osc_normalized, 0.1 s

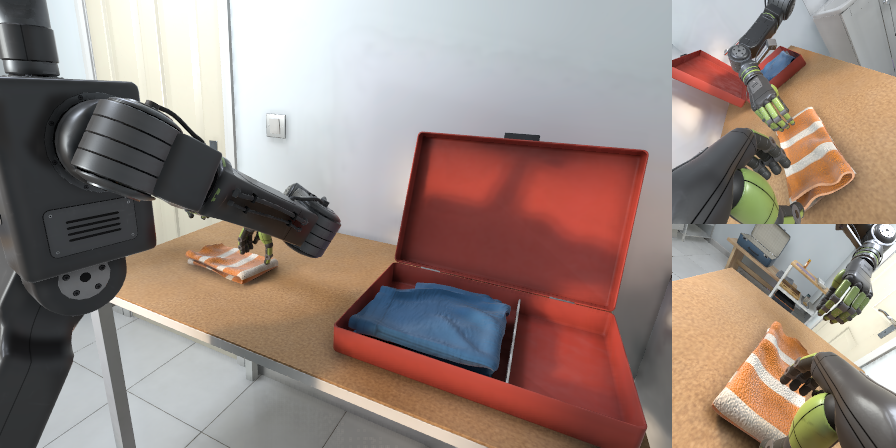R 482 99 61, -2 14 -99, -13 98 14, 67, tips 15 6 124, 21 88 125, 4 88 125, -13 88 122, -27 87 110. L 457 327 132, 3 -14 -99, -18 97 -14, 42, tips 15 -18 124, 21 -75 125, 4 -75 125, -13 -76 122, -28 -77 110. Base. Camera -167 -682 501, 75 58 -33, 62 -78 4

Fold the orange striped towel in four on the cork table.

[-0.001, -0.001, -0.053, 0.000, 0.000, 0.000, -0.41, 0.000, 0.000, 0.000, 0.000, 0.000, 0.000, 0.000, 0.000, 0.000, 0.000, 0.000, 0.000, 0.000, 0.000, 0.000, 0.000, 0.000, 0.000, 0.000, 0.000, 0.000, 0.13, 0.000, 0.000, 0.000, 0.000, 0.000, 0.000, 0.000, 0.000, 0.000, 0.000, 0.000, 0.000, 0.000, 0.000, 0.000, 0.000, 0.000, 0.000]
